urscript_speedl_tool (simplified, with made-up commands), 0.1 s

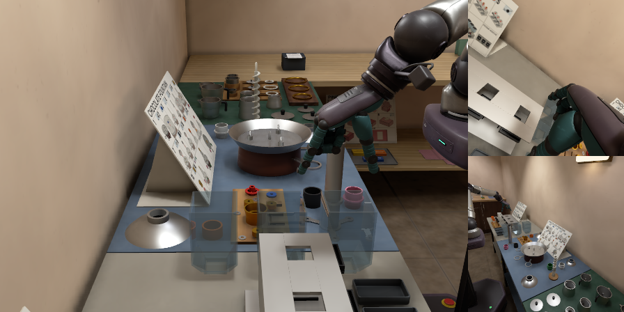R 165 340 755, 0 100 0, -100 0 -1, 72, tips 15 -12 123, 16 105 124, 6 44 74, -10 40 66, -21 39 60. Base. Camera 642, 0 39 92, 100 1 0

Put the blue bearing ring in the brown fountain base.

speedl(in_tool([-0.030, 0.002, 0.017, 0.02, -0.01, 0.17]), a=5)
rq_move(66)
set_thumb([0.001, 0.014, 0.005])
set_index([-0.002, -0.016, 0.002])
set_middle([0.000, 0.000, 0.000])
set_ring([0.000, 0.000, 0.000])
set_little([0.000, 0.000, 0.000])
set_base([0.000, 0.000, 0.00])
